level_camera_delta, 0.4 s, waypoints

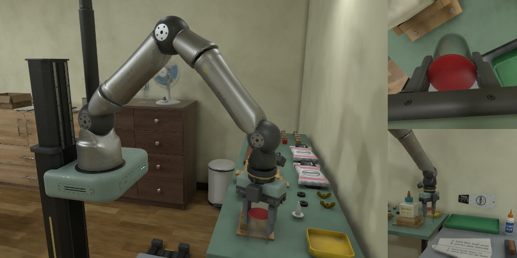R 161 393 635, -1 100 0, 77 1 -63, 53. Camera 466, 0 23 97, 100 0 0

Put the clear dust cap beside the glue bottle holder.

R500531501500500500494
